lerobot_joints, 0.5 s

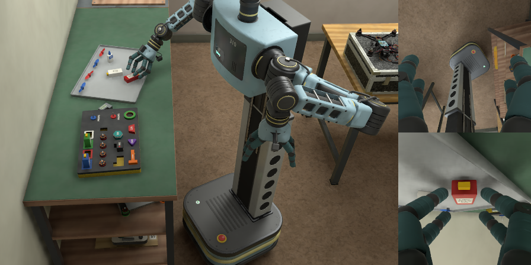R joints 99 135 -139 113 -58 17 18, 285 -485 889, 73 12 -68, -16 99 0, 40, tips 19 -28 132, 19 28 131, -19 28 131, -19 -28 132. L joints 97 118 -68 135 -72 112 -17, 234 421 1174, 0 0 -100, 80 -60 0, 112, tips 19 66 131, 19 -66 131, -19 -66 131, -19 66 131. Torso joints 785. Base. Camera 821 1028 2046, -36 -62 -70, -88 48 3
{"right_j1.pos": 98.9, "right_j2.pos": 135.4, "right_j3.pos": -139.3, "right_j4.pos": 113.2, "right_j5.pos": -57.8, "right_j6.pos": 16.9, "right_j7.pos": 18.4, "right_grip.pos": 36, "right_thumb_x.pos": 18.6, "right_thumb_y.pos": -28.2, "right_thumb_z.pos": 131.5, "right_index_x.pos": 18.6, "right_index_y.pos": 28.1, "right_index_z.pos": 131.1, "right_middle_x.pos": -18.6, "right_middle_y.pos": 28.4, "right_middle_z.pos": 131.3, "right_ring_x.pos": -18.6, "right_ring_y.pos": -27.9, "right_ring_z.pos": 131.7, "left_j1.pos": 97.5, "left_j2.pos": 118.1, "left_j3.pos": -68.2, "left_j4.pos": 135.1, "left_j5.pos": -71.5, "left_j6.pos": 112.4, "left_j7.pos": -17.2, "left_grip.pos": 100, "left_thumb_x.pos": 18.6, "left_thumb_y.pos": 66.1, "left_thumb_z.pos": 131.0, "left_index_x.pos": 18.6, "left_index_y.pos": -66.1, "left_index_z.pos": 131.0, "left_middle_x.pos": -18.6, "left_middle_y.pos": -66.1, "left_middle_z.pos": 131.0, "left_ring_x.pos": -18.6, "left_ring_y.pos": 66.1, "left_ring_z.pos": 131.0, "t1.pos": 785.5, "forward.pos": 0.0, "left.pos": 0.0, "turn_left.pos": 0.0}

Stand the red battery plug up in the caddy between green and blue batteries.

{"right_j1.pos": 99.4, "right_j2.pos": 135.1, "right_j3.pos": -139.9, "right_j4.pos": 112.8, "right_j5.pos": -57.8, "right_j6.pos": 16.6, "right_j7.pos": 18.3, "right_grip.pos": 11, "right_thumb_x.pos": 18.6, "right_thumb_y.pos": -11.5, "right_thumb_z.pos": 130.7, "right_index_x.pos": 18.6, "right_index_y.pos": 14.1, "right_index_z.pos": 131.2, "right_middle_x.pos": -18.6, "right_middle_y.pos": 13.4, "right_middle_z.pos": 131.4, "right_ring_x.pos": -18.6, "right_ring_y.pos": -11.7, "right_ring_z.pos": 130.8, "left_j1.pos": 97.5, "left_j2.pos": 118.1, "left_j3.pos": -68.2, "left_j4.pos": 135.1, "left_j5.pos": -71.5, "left_j6.pos": 112.4, "left_j7.pos": -17.2, "left_grip.pos": 100, "left_thumb_x.pos": 18.6, "left_thumb_y.pos": 66.1, "left_thumb_z.pos": 131.0, "left_index_x.pos": 18.6, "left_index_y.pos": -66.1, "left_index_z.pos": 131.0, "left_middle_x.pos": -18.6, "left_middle_y.pos": -66.1, "left_middle_z.pos": 131.0, "left_ring_x.pos": -18.6, "left_ring_y.pos": 66.2, "left_ring_z.pos": 131.0, "t1.pos": 785.5, "forward.pos": 0.0, "left.pos": 0.0, "turn_left.pos": 0.0}
